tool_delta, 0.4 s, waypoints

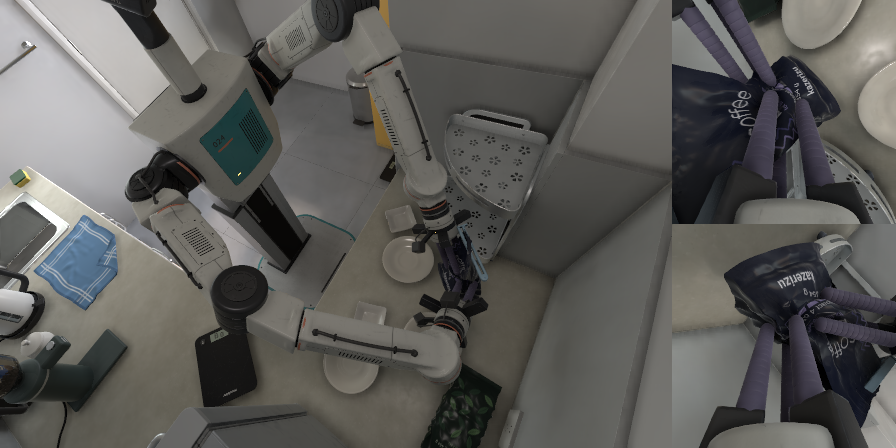R 161 813 240, 45 56 70, -84 0 54, 23. L 143 805 297, 27 77 -58, -79 52 33, 26. Camera 974, -18 86 48, 98 21 0

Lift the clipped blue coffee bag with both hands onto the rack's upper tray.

R500499501500500500496 L501500500500501500492
